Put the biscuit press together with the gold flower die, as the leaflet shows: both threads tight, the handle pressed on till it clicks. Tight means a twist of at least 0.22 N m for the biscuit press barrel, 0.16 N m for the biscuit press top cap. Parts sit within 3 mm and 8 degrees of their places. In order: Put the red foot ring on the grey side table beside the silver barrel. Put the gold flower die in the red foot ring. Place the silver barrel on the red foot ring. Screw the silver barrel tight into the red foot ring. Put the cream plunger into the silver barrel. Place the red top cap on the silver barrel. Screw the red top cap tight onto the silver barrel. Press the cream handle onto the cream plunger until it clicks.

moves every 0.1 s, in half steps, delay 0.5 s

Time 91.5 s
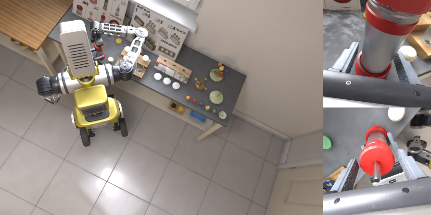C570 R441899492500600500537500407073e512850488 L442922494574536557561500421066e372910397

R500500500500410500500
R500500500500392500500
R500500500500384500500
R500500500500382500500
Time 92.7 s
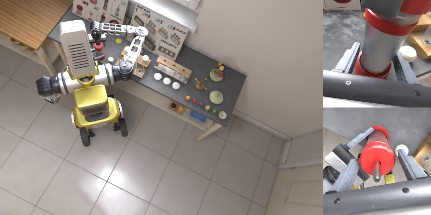C570 R441899492500600500588500547073e513847488 L442922494574536557561500421053e372910397

R500500502500382500500
R500500502500382500500e504490500
R500500500500382502500
R500500500500382500500
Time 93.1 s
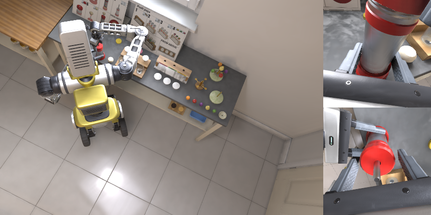C570 R441899492500600500520500598073e512846488 L442922494574536557561500421053e372910397

R500500500500380500500
R498500500500380500500
R500500500500382500500
R500500500500382500500
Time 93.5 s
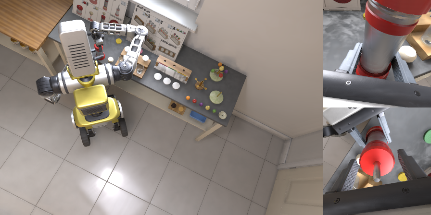C570 R440899492500600500438500579073e513844488 L442922494574536557561500421053e372910397

R500500500500382500500
R500500500500384500500
R500500500500400500500e498488502
R500500500500422500472
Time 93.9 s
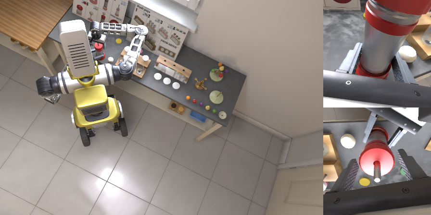C570 R440899492500600500401500513073e513844489 L442922494574536557561500421053e372910397

R500500500500456500500
R500500500500484500500
hold
R500500498500506500500
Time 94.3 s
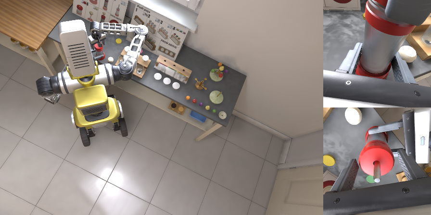C570 R440899492500600500430500429073e513843489 L442922494574536557561500421053e372910397

R500500500500530500500
R500500500500560500500
R500500500500588500500
R500500500500608500500
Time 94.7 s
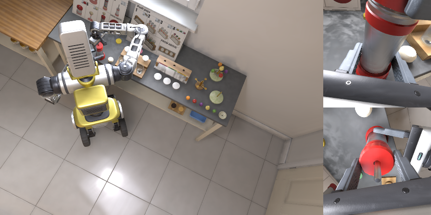C570 R440899492500600500446500416059e513842489 L442922494574536557561500421053e372911397

R500500500500616500500
R500500500500618500500
R500500498498620500500
R500500498498620500500
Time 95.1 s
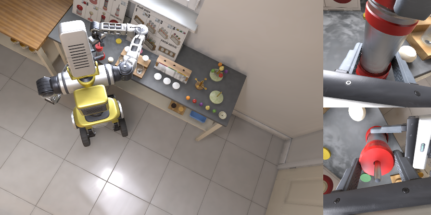C570 R440899492500600500417500444059e513843489 L442922494574536557561500420053e372911397

R500500498500618500500
R500500500500618500500e498500500
R500500500500620500500
R500500500500620500500
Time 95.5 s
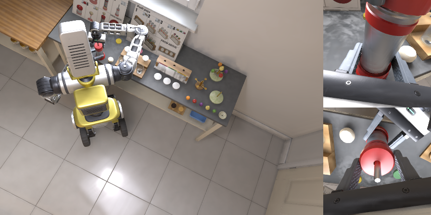C570 R440899492500600500401500516059e513844489 L442922494574536557561500420053e372911397

R500500500500618500500
R498500500500618500500
R498500500500620500500
R500500500500620502500e504502498
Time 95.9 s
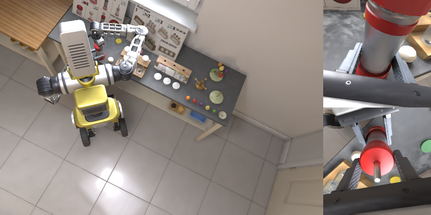C570 R441899492500600500459500591059e513845488 L442922494574536557561500420053e372910397

R500500500500620502500
R500500500500618500500
R498500500500618500500
R500500500500612500500
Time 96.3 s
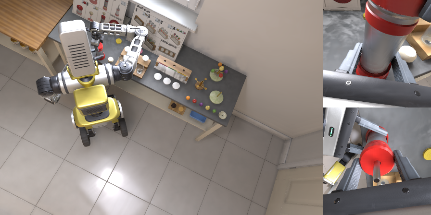C570 R441899492501600500534500594059e512846488 L442922494574536557561500421053e372910397

R500500500500570500500
R500500500500526500500
hold
hold
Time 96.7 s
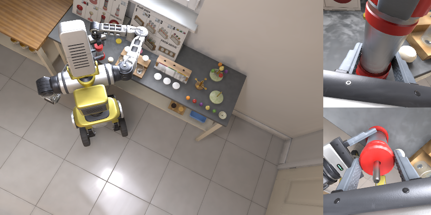C570 R441900492500600500594500535059e512847488 L442922494574536557561500420053e372910397

R500500500500548500500
R500500500500598500500
R500500500500618500500e500502500
R500500500500614500500
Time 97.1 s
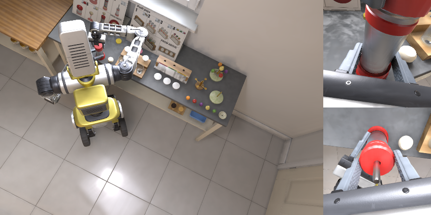C570 R440900492500600500600500493059e512849488 L442922494574536557561500420053e372910397

R500500500500600500500
R500500500500578500514
R500500500500544500513
R500500500500516500500
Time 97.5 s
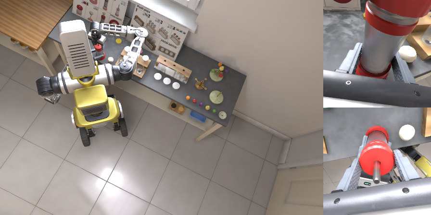C570 R440900492500600500586500450059e512850488 L442922494574536557561500420053e372910397

hold
R500500500500494500500
R500500500500470500500
R500500500500440500500
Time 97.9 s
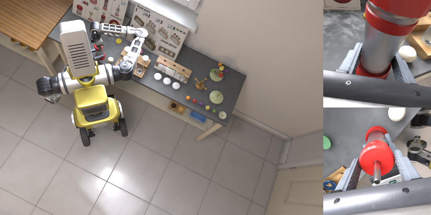C570 R440900492500600500536500407072e512851488 L442922494574536557561500420053e372910397

R500500500500412500500
R500500500500392500500
R500500500500384500500
R500500500500382500500
